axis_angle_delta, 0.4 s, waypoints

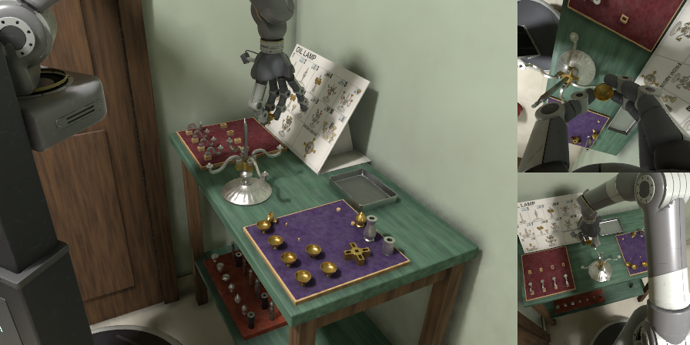R 539 -283 200, 0 1 -100, 95 -31 0, 24, tips 0 -26 175, 30 9 178, 0 22 178, -30 105 171. Base. Camera -516 -772 712, 77 38 -51, 44 -90 -1

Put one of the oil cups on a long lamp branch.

position: -1.1 7.9 -1.3; rotation: 0.01 -0.03 -1.00 6.1; gripper: 0.9; thumb: 0.0 0.3 0.0; index: 0.0 -0.2 -0.1; middle: 0.0 -0.3 -0.1; ring: 0.0 0.0 0.0
base: 0.0 0.0 0.0
